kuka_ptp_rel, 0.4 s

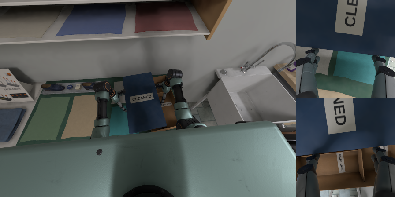R joints 14 -5 86 12 -101 1, 490 -135 142, -3 29 -96, 100 4 -2, 126, tips 0 -75 145, 12 74 147, -12 74 147. L joints 6 -3 96 14 -100 14, 456 152 140, 3 -30 -95, -98 -19 3, 126, tips 0 75 145, 12 -74 147, -12 -74 147. Torso joints 914. Base. Head -6 63. Camera 117 -5 835, 45 -4 -89, -10 -100 0

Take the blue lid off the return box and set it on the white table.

R: PTP_REL {A1 0.00, A2 -0.04, A3 0.00, A4 -0.05, A5 0.00, A6 0.00}
L: PTP_REL {A1 0.00, A2 0.05, A3 -0.01, A4 0.06, A5 0.01, A6 0.01}
L: SET_thumb({thumb_x 0.0, thumb_y 1.0, thumb_z -0.2})
SET_base({forward 0.0, left 11.1, turn_left 0.00})
